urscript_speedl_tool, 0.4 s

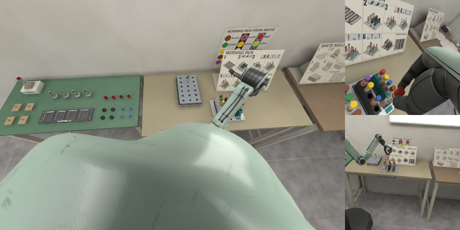R 402 602 418, -1 100 0, 85 1 53, 4, tips 20 40 148, 21 73 151, 8 53 84, -13 50 75. Base. Camera 853, 0 90 43, 100 0 0

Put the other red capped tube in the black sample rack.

speedl(in_tool([-0.029, 0.020, 0.132, 0.00, 0.00, 0.01]), a=5)
rq_move(255)
set_thumb([0.000, 0.000, 0.000])
set_index([0.000, 0.000, 0.000])
set_middle([0.000, 0.000, 0.000])
set_ring([0.000, 0.000, 0.000])
set_base([0.000, 0.000, 0.000])
